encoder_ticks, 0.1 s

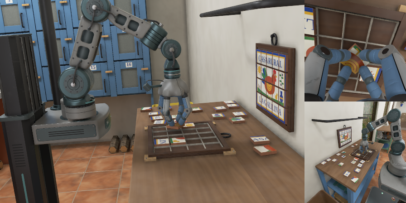R joints 75 -75 14 116 -1 50 -54, 444 -161 878, 0 1 -100, 59 81 1, 30, tips 0 -24 157, 24 0 157, 0 24 158, -24 0 157. Torso joints 539. Base. Camera 354 -1337 1224, 1 97 -22, 100 -3 -8
2903,1199,2210,3366,2040,2616,1434,30,0,-24,157,24,0,157,0,24,158,-24,0,157,539,0,0,2048

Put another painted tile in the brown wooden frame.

2942,1220,2225,3344,2046,2621,1130,15,0,-12,152,6,0,149,0,6,149,-6,0,148,539,0,0,2048
